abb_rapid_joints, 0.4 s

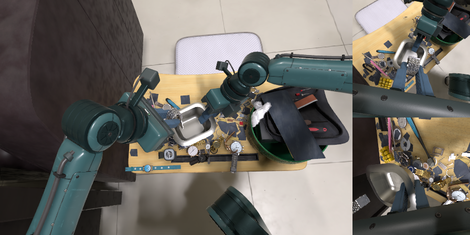R joints 12 67 -34 103 92 -54 -147, 401 -294 139, 19 52 -83, -29 -78 -56, 15. L joints 63 -6 -65 75 69 -78 154, 428 -198 284, -6 -52 -85, -99 12 0, 19. Torso joints 19. Camera 274 -127 729, 31 -17 -94, -71 -70 -10
T_ROB_R: MoveAbsJ [11.9,67.1,-34.2,102.7,91.5,-54.1,-147.1], vmax, fine, tool0;
T_ROB_R: g_MoveTo 14.9;
T_ROB_L: MoveAbsJ [62.7,-6.2,-65.1,75.1,69.2,-78.2,153.7], vmax, fine, tool0;
T_ROB_L: g_MoveTo 18.6;
Set_torso [18.8];

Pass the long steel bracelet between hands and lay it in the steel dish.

T_ROB_R: MoveAbsJ [11.9,67.2,-34.1,102.7,91.8,-54.0,-147.2], vmax, fine, tool0;
T_ROB_R: g_MoveTo 0.0;
T_ROB_L: MoveAbsJ [61.7,-6.0,-65.5,75.1,68.6,-77.4,153.3], vmax, fine, tool0;
T_ROB_L: g_MoveTo 0.0;
